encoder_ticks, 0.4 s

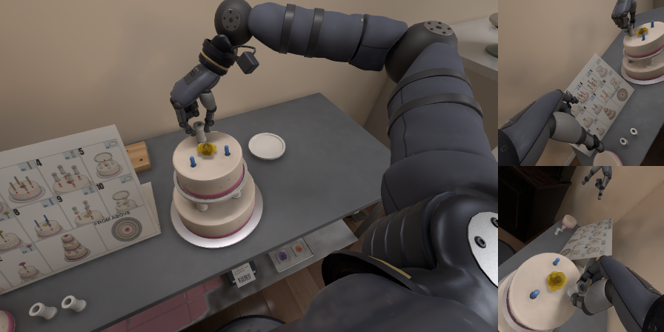R joints 104 56 -97 100 122 -64 -39, 505 -179 254, -1 0 -100, 20 98 0, 9, tips 16 29 124, 16 60 125, 7 45 62, -10 43 56, -22 41 51. L joints 88 74 -58 121 96 -79 16, 451 261 331, 1 -2 -100, -83 56 -2, 61, tips 28 1 126, 15 -107 123, 6 -44 78, -10 -41 75, -25 -39 71. Torso joints 606. Base. Head -35 49. Camera 114 -45 584, 54 -38 -75, -57 -82 0
3237,2683,950,3190,3431,1321,1607,9,16,29,124,16,60,125,7,45,62,-10,43,56,-22,41,51,3050,2885,1389,3419,3143,1148,2226,61,28,1,126,15,-107,123,6,-44,78,-10,-41,75,-25,-39,71,606,0,0,2048,1651,2604

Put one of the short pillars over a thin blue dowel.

3238,2683,951,3190,3431,1320,1608,0,16,32,123,16,57,124,7,45,62,-11,42,56,-21,41,52,3033,2896,1384,3433,3133,1168,2225,55,15,-4,125,15,-94,126,6,-43,74,-10,-40,66,-21,-39,60,606,0,0,2048,1651,2604
